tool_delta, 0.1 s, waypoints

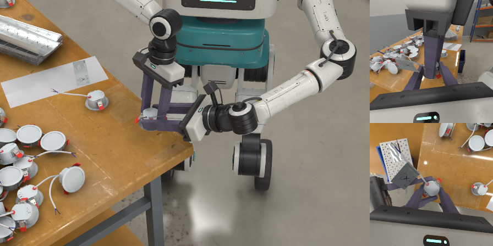R -88 1061 1130, -15 98 -14, -68 0 74, 50. L -90 1062 1123, -85 34 40, 42 0 91, 52. Camera 1166, 0 70 72, 100 1 0

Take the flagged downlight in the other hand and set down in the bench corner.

R501500500500500500513 L501500499499499501490
